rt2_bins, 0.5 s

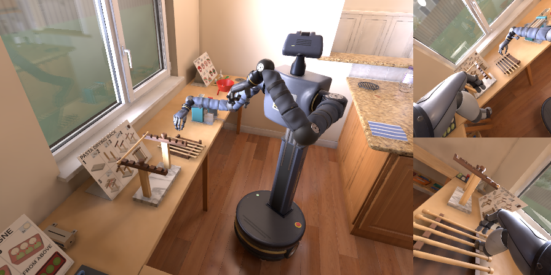R 382 -606 136, 34 18 -92, 90 24 37, 21, tips 15 29 124, 24 64 125, 6 65 125, -10 40 66, -21 39 60. L 393 -71 533, 0 0 -100, -36 93 0, 45, tips 15 -17 124, 24 -77 125, 6 -77 125, -10 -40 66, -21 -39 59. Base. Camera 1200 636 1059, -54 -63 -56, -76 65 0

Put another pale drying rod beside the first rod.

0 97 139 84 112 129 153 200 128 128 128 128 128 128 128 128 128 128 128 128 128 128 128 128 128 128 128 128 128 134 128 128 128 128 128 128 128 128 128 128 128 128 128 128 128 128 128 128
